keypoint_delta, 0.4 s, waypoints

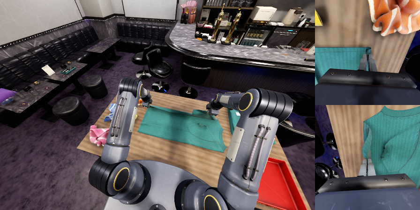R 399 662 488, 8 95 30, -20 31 -93, 2. L -85 756 637, 7 95 30, 24 -30 92, 5. Base. Camera 818, 0 76 64, 100 0 0

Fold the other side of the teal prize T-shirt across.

R487511448503494514506494523 L494505476506489521504496514 B500500500
